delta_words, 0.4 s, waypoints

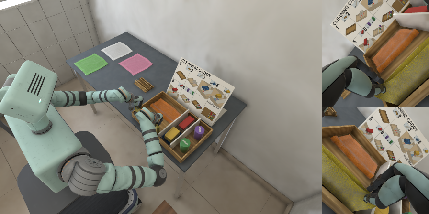R -20 941 625, 0 100 0, 73 0 68, 2, tips 13 22 104, 18 37 104, 4 36 104. L -138 940 753, 0 100 0, -73 0 -68, 3, tips 13 -26 105, 18 -41 105, 3 -42 106. Base. Camera 1858, 0 78 62, 100 0 0

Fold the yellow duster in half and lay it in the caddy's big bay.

R right 12 down 25 away 11 tipleft 1 close 2t503531488i497483491m501491495 L right 13 down 25 away 12 tipnear 1 close 3t504466485i497520489m502512493
